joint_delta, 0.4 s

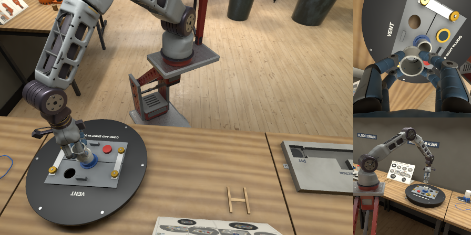R joints 64 50 81 0 49 127, 473 -588 220, 0 1 -100, -98 18 0, 26, tips 20 -21 145, 18 21 146, -18 20 146, -18 -22 146. Torso joints 564. Base. Camera 968 -509 836, -55 36 -75, 52 85 3

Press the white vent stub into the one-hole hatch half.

R539591355494550500485t498528486i501459477m501461478r501542477
